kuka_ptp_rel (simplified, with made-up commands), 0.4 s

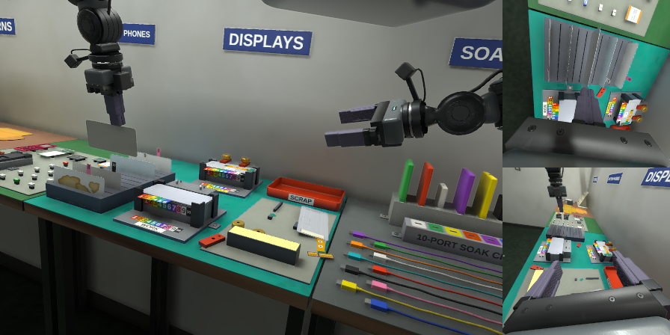R joints -66 48 -24 143 9 7 154, 173 -89 250, 68 68 -26, 72 -58 38, 94. L joints 51 82 -69 120 -63 -14 -1, 388 379 200, 20 -12 -97, 81 -54 23, 0. Torso joints 593. Base. Camera -428 224 316, 94 -22 -25, -19 -98 10

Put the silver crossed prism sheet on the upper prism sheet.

R: PTP_REL {A1 0.10, A2 -0.07, A3 -0.06, A4 -0.03, A5 -0.05, A6 -0.04, A7 -0.02}
L: PTP_REL {A1 -11.10, A2 13.26, A3 -9.41, A4 11.36, A5 37.71, A6 -2.66, A7 -12.83}
